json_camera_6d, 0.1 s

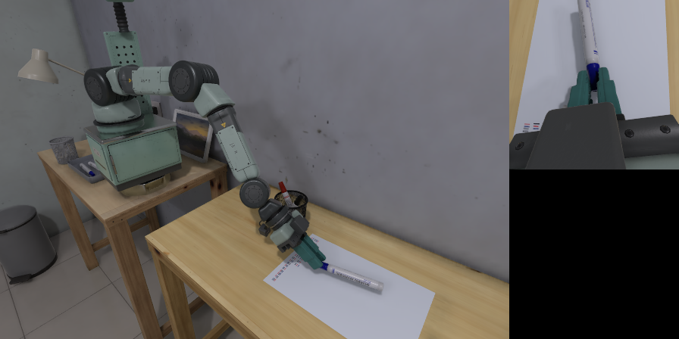R 152 223 666, 67 74 -6, -51 40 -76, 13. Camera 548, -4 -90 -44
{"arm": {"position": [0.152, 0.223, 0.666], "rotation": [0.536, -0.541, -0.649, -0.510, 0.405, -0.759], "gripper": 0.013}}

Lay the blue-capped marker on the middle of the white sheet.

{"arm": {"position": [0.153, 0.227, 0.668], "rotation": [0.536, -0.541, -0.649, -0.510, 0.405, -0.759], "gripper": 0.000}}
